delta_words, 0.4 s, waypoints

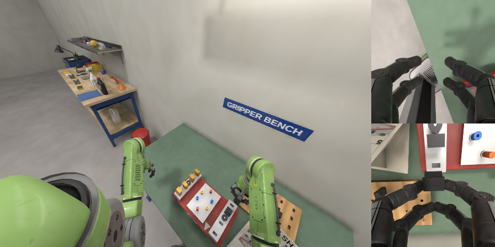R 280 678 247, 1 100 0, -70 1 71, 23, tips 18 -18 146, 18 21 147, -18 6 142, -18 -3 142. L -233 694 361, 0 100 0, 90 0 44, 33, tips 18 24 147, 18 -25 147, -18 -25 147, -18 25 146. Base. Camera 902, 0 64 77, 100 0 0

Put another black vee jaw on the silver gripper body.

R left 13 down 27 ccw 1 close 15t500528486i500461479m500476486r500523485 L right 0 close 1t500501500i500500500m500501500r500500500 B500500500
